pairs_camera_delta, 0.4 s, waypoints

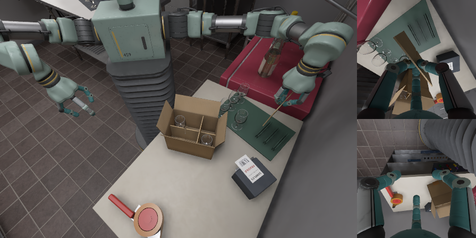R -370 -41 647, 27 54 80, 89 -46 1, 75, tips 0 -45 146, 40 23 146, -39 23 146. L 396 -65 612, 6 55 83, 66 61 -45, 0, tips 0 9 146, 6 -5 145, -5 -4 145. Base. Camera 754, -6 -55 -83

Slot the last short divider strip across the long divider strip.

R: position x=+0 y=+0 z=+0 grip=+1 index index_x=+0 index_y=+0 index_z=+0 middle middle_x=+0 middle_y=+0 middle_z=+0 | L: position x=-105 y=-24 z=-48 rotation rx=-0.4 ry=-2.2 rz=-4.1 grip=+5 thumb thumb_x=+0 thumb_y=-16 thumb_z=-9 index index_x=-17 index_y=+12 index_z=-13 middle middle_x=+15 middle_y=+11 middle_z=-12 | base forward=+0 left=+0 turn_left=+0.0
